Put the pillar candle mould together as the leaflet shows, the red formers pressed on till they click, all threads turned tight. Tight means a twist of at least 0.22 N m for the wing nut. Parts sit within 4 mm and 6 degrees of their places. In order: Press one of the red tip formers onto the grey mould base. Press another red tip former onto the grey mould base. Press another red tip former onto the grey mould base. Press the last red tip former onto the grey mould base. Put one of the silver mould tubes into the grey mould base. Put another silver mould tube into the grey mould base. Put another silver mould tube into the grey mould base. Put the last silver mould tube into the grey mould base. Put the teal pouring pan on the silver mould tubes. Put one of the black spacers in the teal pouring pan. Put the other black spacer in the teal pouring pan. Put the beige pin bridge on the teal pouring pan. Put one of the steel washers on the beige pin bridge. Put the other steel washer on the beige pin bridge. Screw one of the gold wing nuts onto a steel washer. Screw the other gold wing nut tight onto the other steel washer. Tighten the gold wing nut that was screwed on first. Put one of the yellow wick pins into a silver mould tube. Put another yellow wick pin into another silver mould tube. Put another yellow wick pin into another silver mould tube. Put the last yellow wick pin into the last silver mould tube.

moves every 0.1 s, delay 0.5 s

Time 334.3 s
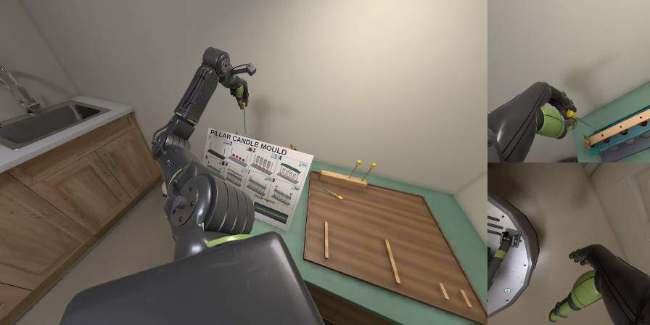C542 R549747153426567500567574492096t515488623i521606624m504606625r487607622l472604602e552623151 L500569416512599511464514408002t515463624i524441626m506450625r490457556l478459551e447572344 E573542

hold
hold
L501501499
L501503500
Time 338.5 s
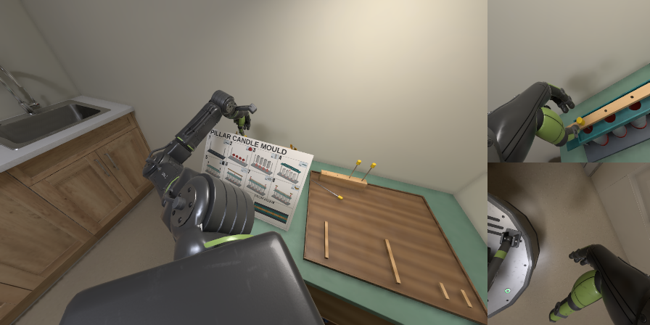C542 R549746153426567500567574492096t515488623i521606624m504606625r487607622l472604602e553622151 L502599415512599511463514408030t515476624i524431625m506431625r490460563l479461557e441585334 E573542

L537496487499501501500m500498500l501500500
L547495484e515489517
L554495482500501502500e520486521
L559495480500501502500e523479524
L561496479499501501500e526472526
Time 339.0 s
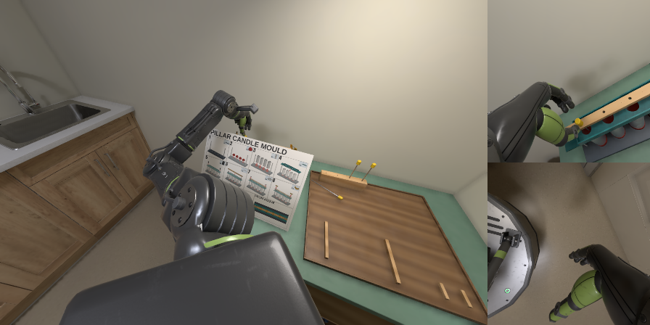C542 R549746153426567500567574492096t515488623i521606624m504606625r487607622l472604602e553622151 L505599414512599511463515408032t515477624i524429625m506429625r490460566l478461559e441584335 E573542

L561496479499501501500e529465526
L561496479499501501500e535454526
L561497478499502502500e541450523
L561499478
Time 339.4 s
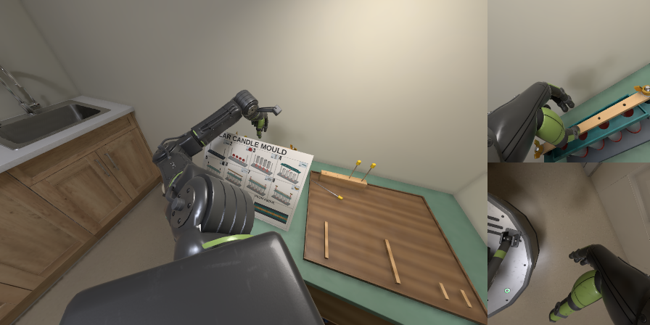C542 R549747153426567500567574492096t515488623i521606624m504606625r487607622l472604602e552623151 L525598407510599510462513409034t515478624i524429625m506428625r490460566l479461559e447580341 E573542

L560500478499501501500
L561500478499502501500e558468508
L560501478499502501500
L560503477499502501500
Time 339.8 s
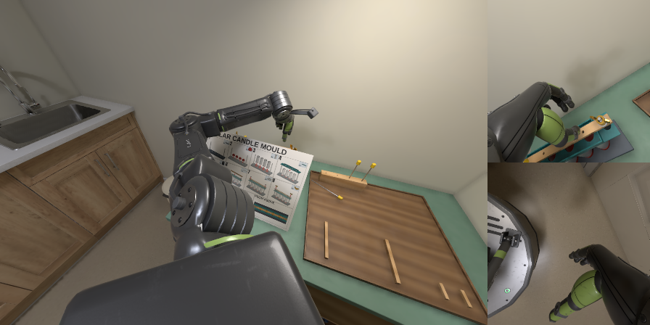C542 R549747153426567500567574492096t515488623i521606624m504606625r487607622l472604602e552623151 L550597398508599508460511409034t515478624i524429625m506428625r490460566l479461559e460564353 E573542

L560502477499501501500
L558504478499501501500
L553505480500501501500e557493483
L547506482500501501500e551497481
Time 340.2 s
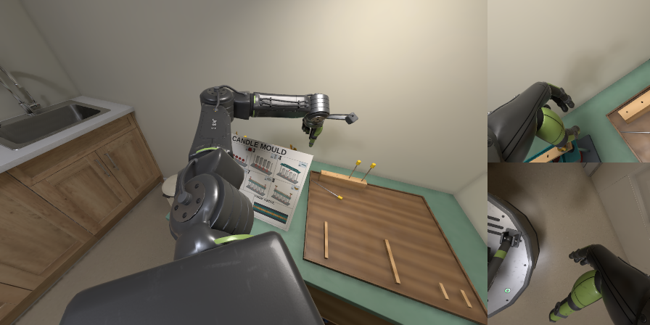C542 R548747153425567500566574492096t515488623i521606624m504606625r487607622l472604602e552623151 L576597390506600507458509410034t515478624i524429625m506428625r490460566l479461559e482546359 E573542

L541507484e543502481
L531509488500501500500
L521511492
L511510496
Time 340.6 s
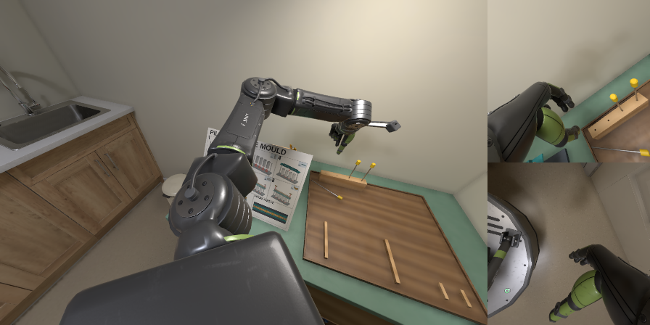C542 R548747153425567500566574492096t515488623i521606624m504606625r487607622l472604602e552623151 L601600381503600505456506410034t515478624i524429625m506428625r490460566l479461559e509540355 E573542

L504505498
hold
hold
hold
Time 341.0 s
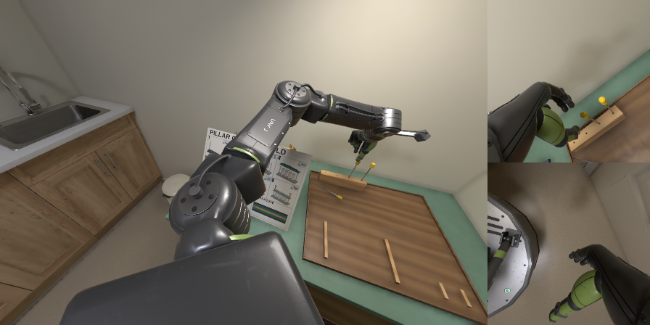C542 R548747153425567500566574492096t515488623i521606624m504606625r487607622l472604602e552622151 L617603375502600505455505411034t515478624i524429625m506428625r490460566l479461559e528540348 E573542

hold
L498498500
L497498500
hold
hold
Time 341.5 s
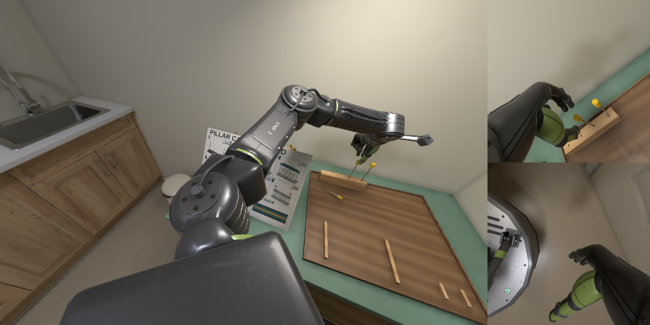C542 R548747153425567500566574492096t515488623i521606624m504606625r487607622l472604602e552622151 L620605374503600505455506411034t515478624i524429625m506428625r490460566l479461559e532542346 E573542

hold
L500505501t500496500i500504500m500505500
L500510503
L500513502i500504500m500505500
L500511501t500497500i500504500m500505500
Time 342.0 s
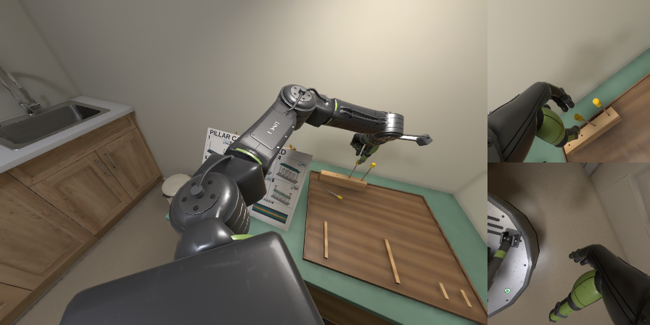C542 R548747153425567500566574492096t515488623i521606624m504606625r487607622l472604602e552622151 L619605375503600505455506411034t515478624i524429625m506428625r490460566l479461559e531542346 E573542

L500509500t500497500i500504500m500505500
L499505500i500504500m500505500
L499502499t500497500i500505500m500505500
Lt500497500i500505500m500505500
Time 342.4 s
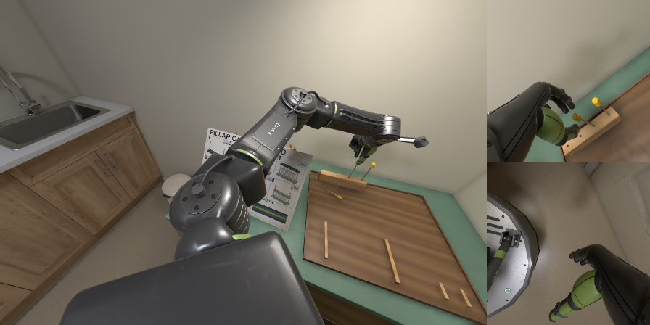C542 R548747153425567500566574492096t515488623i521606624m504606625r487607622l472604602e552622151 L620608376502600505455506411027t515475624i524432625m506433625r490460566l479461559e531543346 E573542

Lt500497500i500505500m500505500
Lt500497500i500505500m500505500
L499499500500499500500t500496500i500505500m500506500
Li500505500m500505500
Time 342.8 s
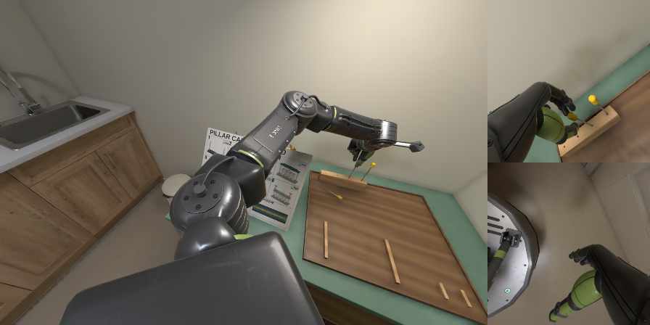C542 R548747153425567500566574492096t515488623i521606624m504606625r487607622l472604602e552622151 L620612376503600505454506411019t515472624i524437625m506439626r490460566l479461559e532545346 E573542

L499499499i499502499m500501499
L499498499t501493498i498504498m500502498r500500498l500500498
L499495499t502487496i498506497m500504497r500500497
L499490499l501500497
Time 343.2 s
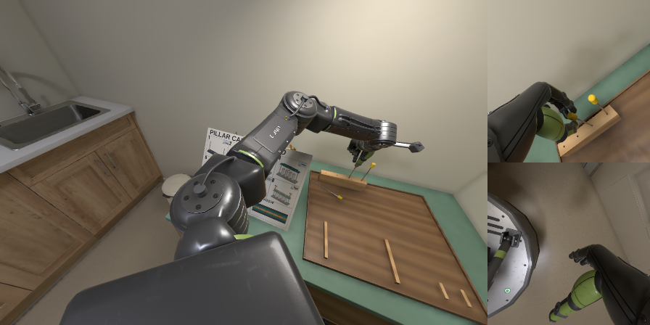C542 R548747153425567500566574492096t515488623i521606624m504606625r487607622l472604602e552622151 L620612376503600505455506411010t515468624i524443626m506445626r490460566l479461559e532546346 E573542

L499483499i499508498r500500497
L499477500t501492498m500502500r500500497l501500498e498488499
L499470500m500501500l500500498
L499468499i498508497r500500497l500500498
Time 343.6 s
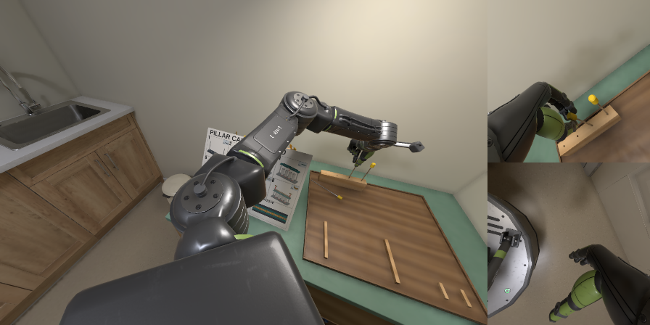C542 R548747153425567500566574492096t515488623i521606624m504606625r487607622l472604602e552622151 L620612376502600505455506411006t515467624i524444626m506448624r490460565l479461558e533546346 E573542

L499478499l500500498
Lt502491498r500499497l500499498
L499498499
hold
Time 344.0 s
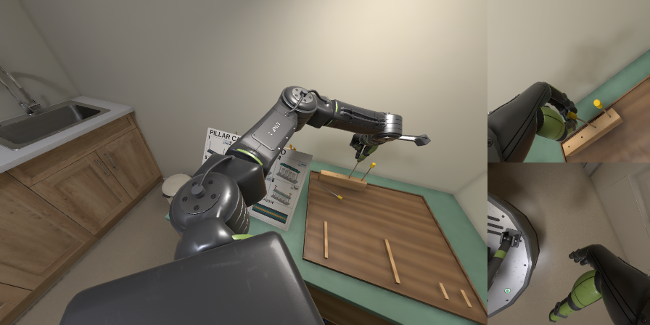C542 R548747153425567500566574492096t515488623i521606624m504606625r487607622l472604602e552622151 L620605376503600505455506411003t515465624i525444626m506451624r491460561l480461556e532543346 E573542

L497497501r499499499l500499499
L489490507
L478482514
L466479523t503492497i498508497m500499500r500499499l500499499
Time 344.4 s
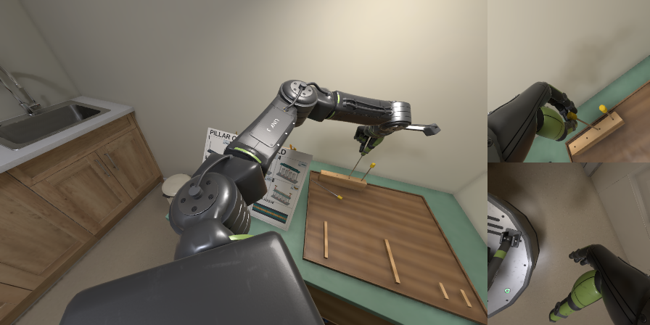C542 R548747153426567500566574492096t515488623i521606624m504606625r487607622l472604602e552622151 L620598376503600505455506411003t514466624i525444626m506451624r491459558l479460553e531539346 E573542

L457480530e459494517
L450482534e454498517
L447482535500499499500e451501515
L446482534
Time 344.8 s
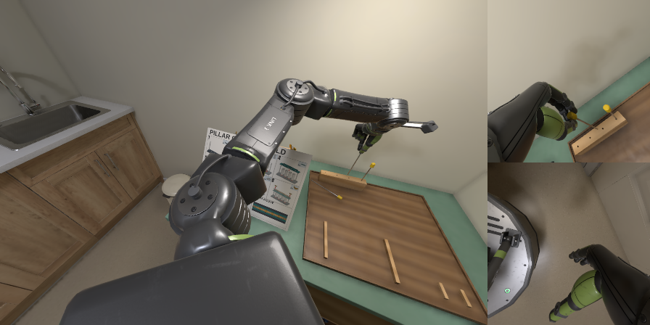C542 R548747153425567500566574492096t515488623i521606624m504606625r487607622l472604602e551622151 L617595378502600505455506411003t514465624i525444626m506451624r490458557l479459552e529538347 E573542

L444482531501499500500
L442482527501499500500
L440482523t503491497i497509496m500501500r500499500
L438481517500499500500t503490497i497510496
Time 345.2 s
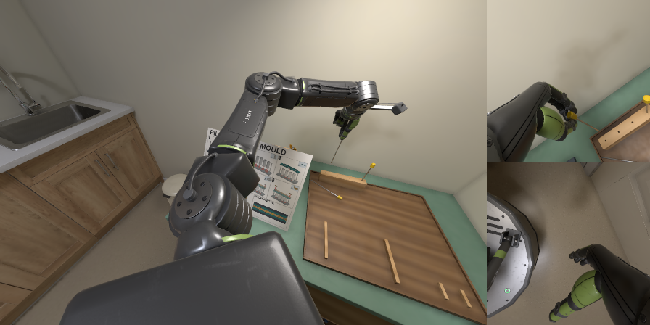C542 R548747153425567500566574492096t515488623i521606624m504606625r487607622l472604602e552623151 L598588391503600505456506411004t515465624i525444626m506450624r490458556l478458551e512537354 E573542

L436482513500498500500t504488497i497511496
L435482508t504488496m500501500
L435482504500499500500
L438484501t503488496e469533489
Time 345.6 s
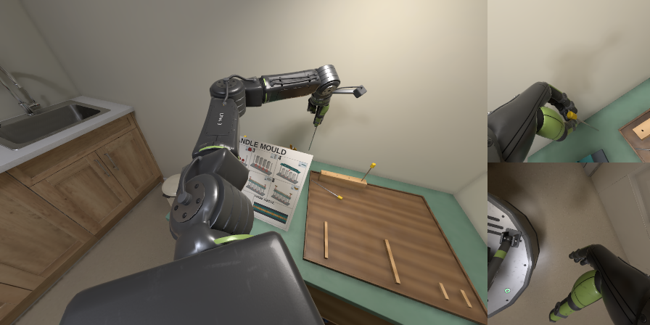C542 R548747153426567500566574492096t515488623i521606624m504606625r487607622l472604602e552623151 L574581404504600506457507410004t515465624i525444626m506450624r490458556l478458551e490541358 E573542

L442486499500499500500
L449489498
L456492499500499501500
L467497500
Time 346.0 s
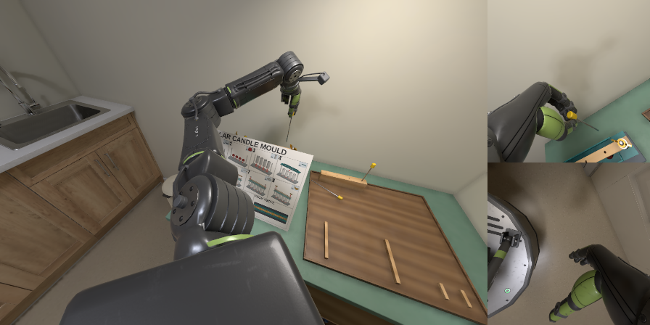C542 R549747153426567500567574492096t515488623i521606624m504606625r487607622l472604602e552623151 L547574409504600506459507409003t515465624i524443626m506450624r490457556l478458551e471552357 E573542

L478502499
L489503499t503491497m500499500
Lt503493498i498510496m500499501
hold
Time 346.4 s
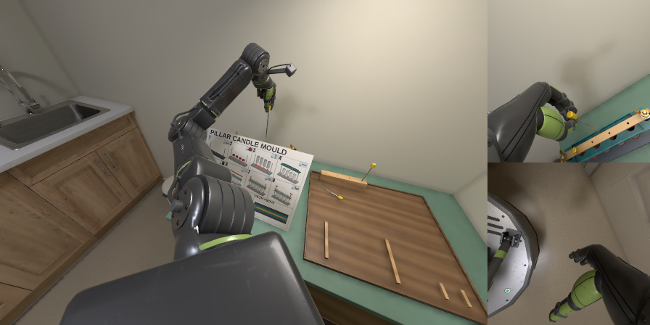C542 R549747153426567500567574492096t515488623i521606624m504606625r487607622l472604602e552623151 L524569409505600506460507409003t515465624i524443626m506451624r490457556l478458551e459565352 E573542

hold
hold
hold
L502499498
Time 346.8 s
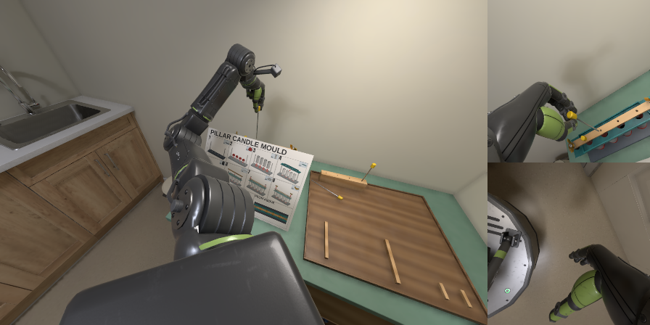C542 R549746153426567500567574492096t515488623i521606624m504606625r487607622l472604602e553623151 L515570410505600506460507409003t515465624i524443626m506450624r490457556l478458551e455570349 E573542

hold
hold
Lt503491498
Lt503491497i497510496
Lt503490497
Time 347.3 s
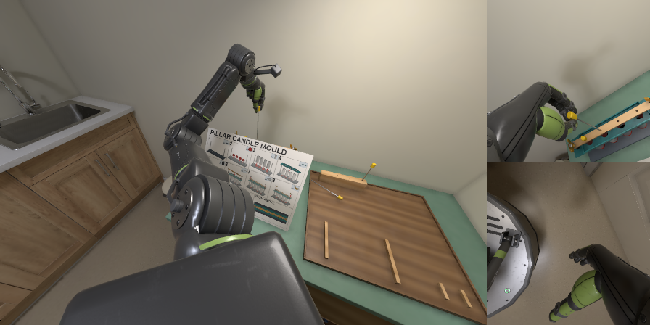C542 R549747153426567500567574492096t515488623i521606624m504606625r487607622l472604602e552623151 L516570410504600506460507408004t515465624i524444626m506450625r490457556l478458551e455570349 E573542

L499501502e502503500
L498503505
L499502504
hold
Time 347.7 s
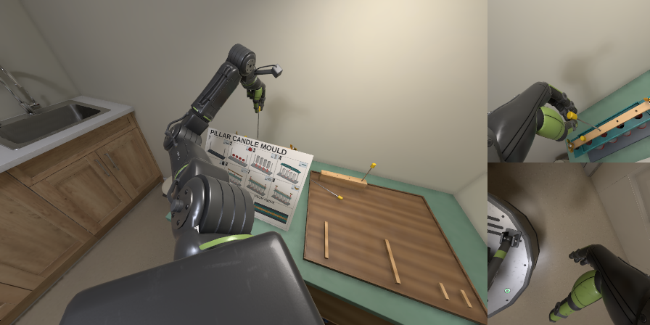C542 R549747153426567500567574492096t515488623i521606624m504606625r487607622l472604602e552623151 L516570409504600506460507408004t515466624i524444626m506450625r490457556l478458551e455569349 E573542

hold
hold
hold
L501501496
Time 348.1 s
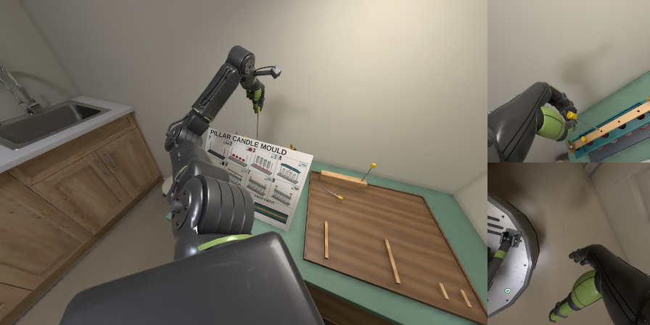C542 R549747153426567500567574492096t515488623i521606624m504606625r487607622l472604602e552623151 L515571411504600506460507408004t515465624i523443626m506450625r490457556l478458551e455570349 E573542

L501504494
L501505496
L500503499
L500501499
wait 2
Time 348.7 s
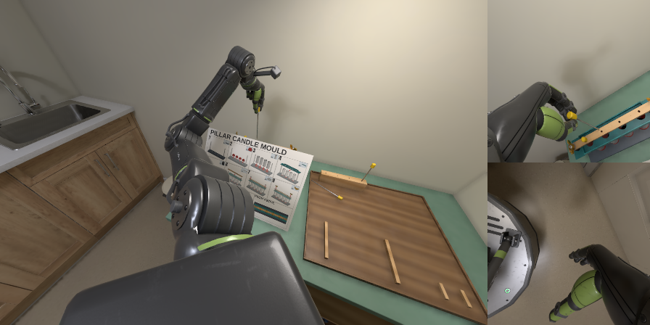C542 R549747153426567500567574492096t515488623i521606624m504606625r487607622l472604602e552623151 L516571411504600506460507408004t515465624i523443626m506450625r490457556l478458551e455571349 E573542

hold
L500500500
L500502501
L500504501
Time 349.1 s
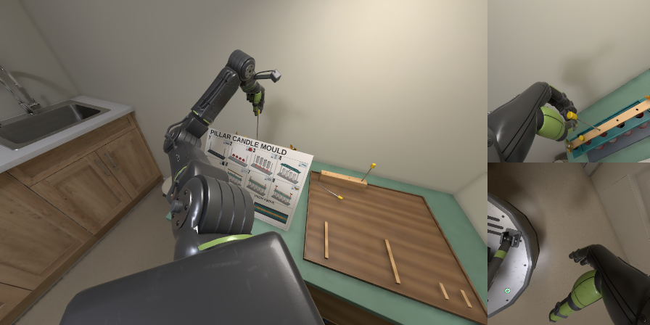C542 R549747153426567500567574492096t515488623i521606624m504606625r487607622l472604602e552623151 L516573410504600506460507408004t515465624i523443626m506450625r490457556l478458551e454572349 E573542

L500504501
L500505500
L500505499
hold
hold
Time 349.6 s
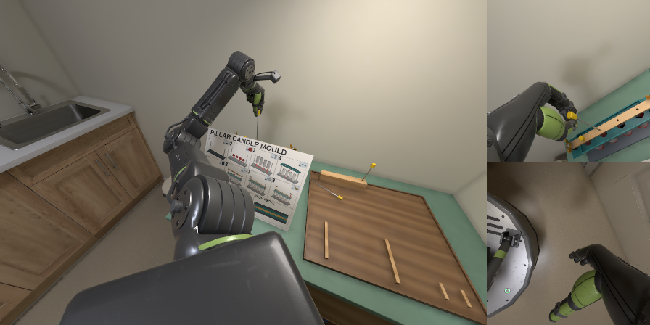C542 R549747153426567500567574492096t515488623i521606624m504606625r487607622l472604602e552623151 L516574410504600506460507409004t515465624i523443626m506450625r490457556l478458551e454572348 E573542

Lt502491497
hold
L501500499t502492498i499510497m500499500
L501507499
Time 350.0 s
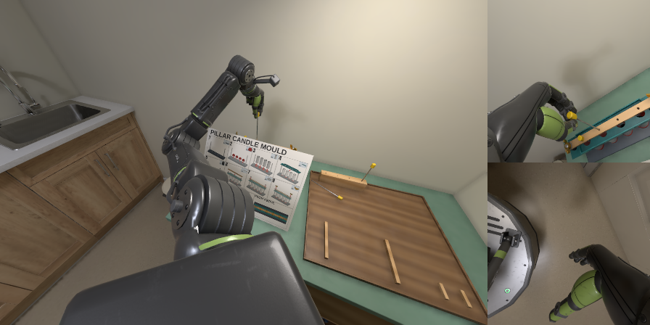C542 R549747153426567500567574492096t515488623i521606624m504606625r487607622l472604602e552623151 L515577411504600506460507408004t515465624i523443626m506450625r490457556l478458551e453573348 E573542

L501517499
L501528499e493515491
L501537498e492518489
L501540498e491517488
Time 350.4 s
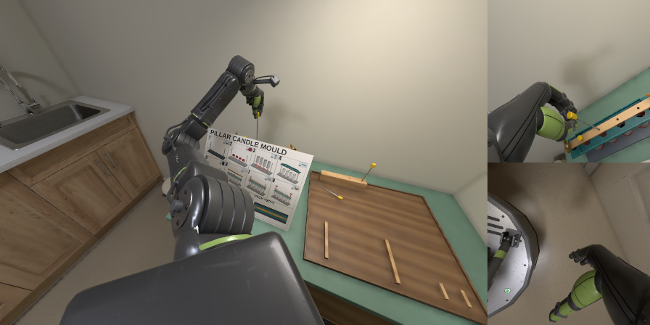C542 R549747153426567500567574492096t515488623i521606624m504606625r487607622l472604602e552623151 L515577411504600506460507409004t515465624i524443626m506450625r490457556l478458551e453573348 E573542

L501539498e491514489
L502533498e493511491
L502526498e495508493
L501518498t503490497i497510496m500501500e496506494
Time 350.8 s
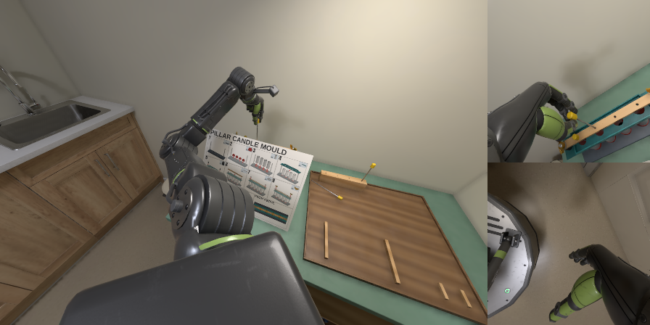C542 R549747153426567500567574492096t515488623i521606624m504606625r487607622l472604602e552623151 L516587411504600506460507409004t515466624i525444626m506449625r490457556l478458551e451576346 E573542

L500513499e498505496
L500509499
L500507500
Lt504489497
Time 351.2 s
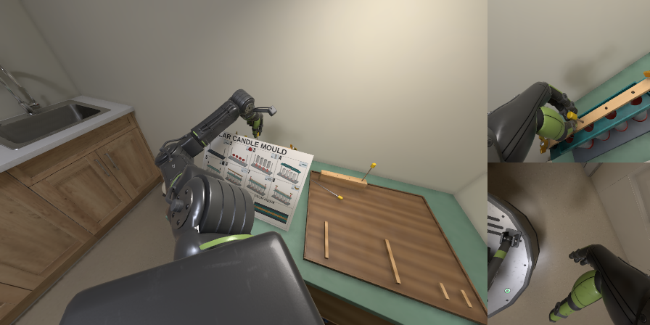C542 R549746153426567500567574492096t515488623i521606624m504606625r487607622l472604602e553622151 L516602410504600506460507409004t515466624i525444626m506449625r490457556l478458551e448582341 E573542

Lt504488496m500499500
L501502500t504487496i497510496m500500499
hold
Lt503490497i498508497m500500501
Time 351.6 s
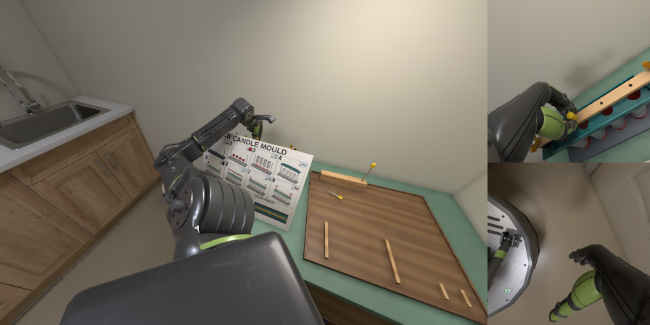C542 R549747153426567500567574492096t515488623i521606624m504606625r487607622l472604602e552623151 L516608410504600506460507409003t515466624i525445626m506450625r490457556l478458551e447584340 E573542

L501500500t501497499i499503499m500500501
L501499500t500501500i500499500m500499500
Lt500503500i500497500m500496500
L500498500t500505500i500495500m500494500
L500495499t501515500i500483499m500481500r500502503l501502502
L501490499t501515500i499486500m500481501r500503504l500501503
